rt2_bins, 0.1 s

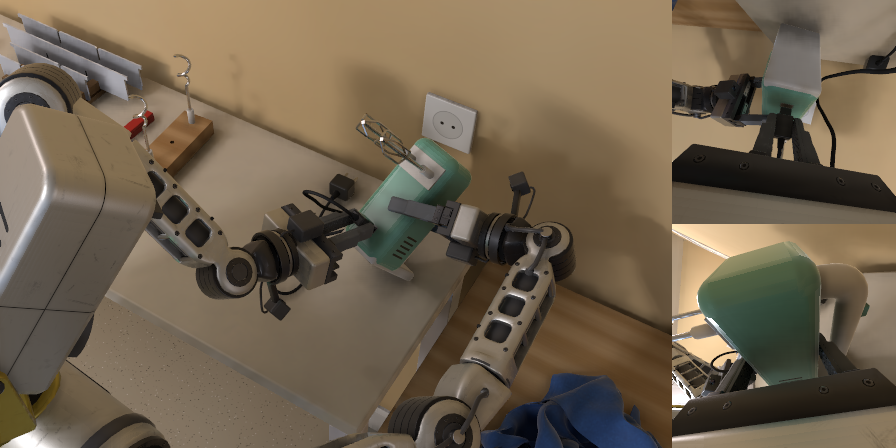R 589 -145 129, -4 97 -25, 60 -17 -78, 79. L 507 -108 153, 94 -28 -22, 28 96 1, 23. Camera -115 -517 972, 55 39 -74, 59 -81 1

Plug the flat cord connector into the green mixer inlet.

0 128 128 128 128 128 128 96 130 127 125 128 128 128 225
